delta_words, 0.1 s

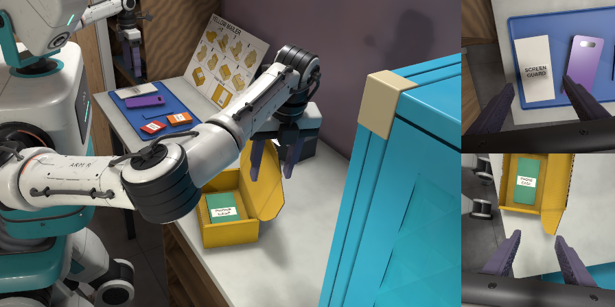R 95 522 701, -7 98 20, 98 3 20, 60. L -366 671 1559, 1 100 -1, 54 -1 -84, 85. Base. Camera 780, 1 56 83, 100 -2 0

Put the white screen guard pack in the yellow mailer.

R right 0 tipaway 0 L down 1 away 1 tipaway 1 tipleft 1 B500500500
